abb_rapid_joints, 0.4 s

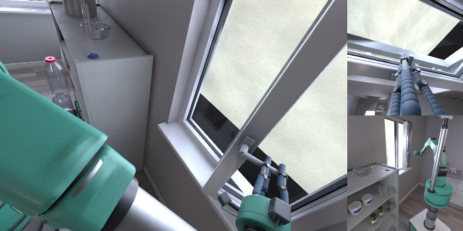R joints 29 27 34 64 -82 -78 85, 959 -195 1423, 69 72 0, 62 -60 -50, 29. Torso joints 285. Camera 563 -367 1803, 26 69 -68, 97 -19 18
MoveAbsJ [29.4,26.6,34.1,63.8,-81.6,-78.1,84.6], vmax, fine, tool0;
g_MoveTo 29.2;
Set_torso [285.2];

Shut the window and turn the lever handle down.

MoveAbsJ [28.3,25.3,34.8,65.2,-79.2,-75.2,83.3], vmax, fine, tool0;
g_MoveTo 0.4;
